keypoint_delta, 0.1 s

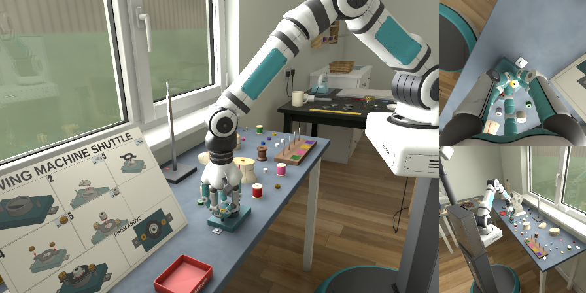R -5 456 721, 0 100 0, -69 0 72, 10, tips 0 -9 145, 11 -3 146, 13 9 146, -13 3 143, -8 -7 145. Base. Camera 506, -1 35 94, 100 3 0

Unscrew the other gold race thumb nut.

R498500502498500514500500485t500509495i482501489m486489490r520503495l512508491 B500500500
